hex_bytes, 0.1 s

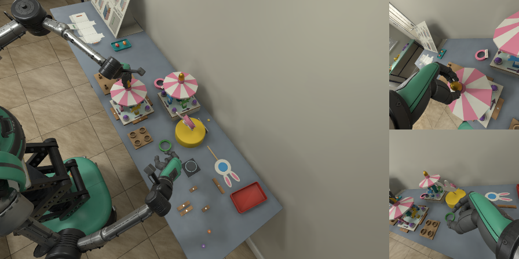R -25 761 313, -44 61 66, 84 1 55, 12, tips 15 27 124, 15 66 125, 6 44 74, -10 40 66, -21 39 60. L -208 760 656, 0 100 1, 2 1 -100, 22, tips 14 -28 124, 24 -65 125, 5 -65 126, -10 -42 56, -22 -42 51. Base. Camera 950, 11 86 49, 99 -13 0

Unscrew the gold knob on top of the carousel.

800800800800800800DFA8008008008008008008008008008008008008008008008007FB7FE7FB801987BE480281C8028007ED8007FF7F3801800800800800800800800800800
